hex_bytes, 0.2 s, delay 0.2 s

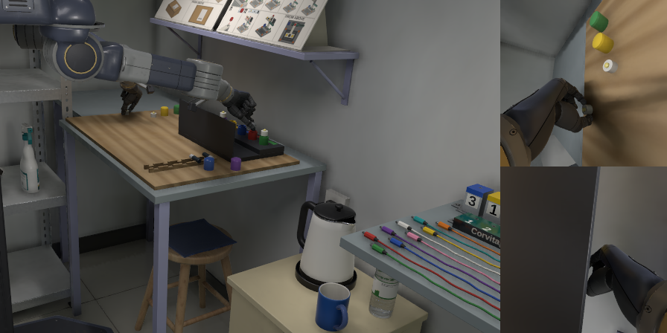R 40 437 1624, 71 70 -9, 13 0 99, 6, tips 16 32 125, 15 61 126, 7 45 63, -10 43 56, -22 42 51. L -433 500 1920, -40 91 14, -32 1 -95, 12, tips 16 -28 124, 16 -67 125, 6 -44 74, -10 -40 66, -22 -39 60. Base. Camera 1368, 3 34 94, 100 -8 0

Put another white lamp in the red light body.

7CA68D6D68338F8870D778008008008008008007FA7EC8357FC7FB82E8007FF8147EF8017BE80380180EEE1800800800800800800800800800800800800800800800800800800
